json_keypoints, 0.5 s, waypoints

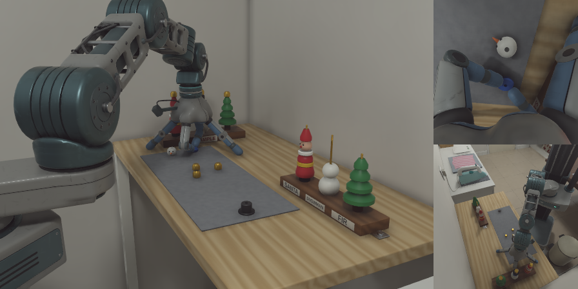R 689 -28 -6, 1 0 -100, 98 20 1, 19, tips 0 -19 127, 125 0 137, 0 19 128, -125 0 137. Camera -289 -586 370, 85 43 -30, 44 -90 -2
{"arm": {"points": [688.0, -28.2, 114.3, 669.9, -31.8, -5.9, 707.8, -24.1, -5.6], "thumb": [0.0, -19.0, 127.4], "index": [125.1, 0.0, 137.1], "middle": [0.0, 18.8, 127.7], "ring": [-125.3, 0.0, 136.8]}}

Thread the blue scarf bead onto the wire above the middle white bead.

{"arm": {"points": [688.3, -28.5, 120.0, 677.1, -30.5, 0.0, 700.2, -26.1, 0.1], "thumb": [0.0, -17.8, 127.0], "index": [114.7, 0.0, 145.4], "middle": [0.0, 15.8, 125.7], "ring": [-116.3, 0.0, 144.8]}}
